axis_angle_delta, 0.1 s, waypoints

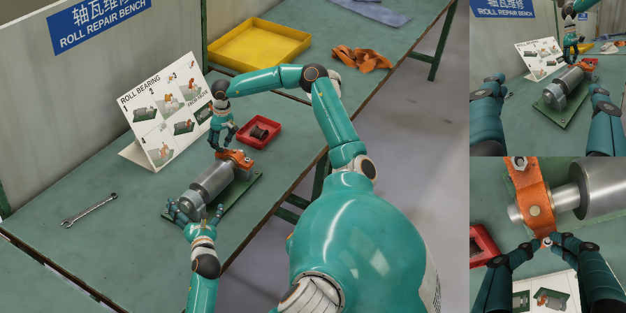R 522 -404 113, 0 0 -100, 47 88 0, 14, tips 0 -19 144, 12 10 146, -12 12 146. L 458 -24 194, 50 -87 -7, -85 -47 -23, 126, tips 0 75 145, 12 -74 147, -12 -74 147. Base. Camera 20 917 1258, 25 -72 -65, -94 -34 2

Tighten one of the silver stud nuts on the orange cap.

right position: 0.0 0.1 0.0; rotation: 0.00 0.00 1.00 15.6; gripper: 1.5; thumb: 0.0 -0.1 0.0; index: 0.0 0.1 0.0; middle: 0.0 0.1 0.0
left position: 0.0 0.0 0.1
base: 0.0 0.0 -0.1
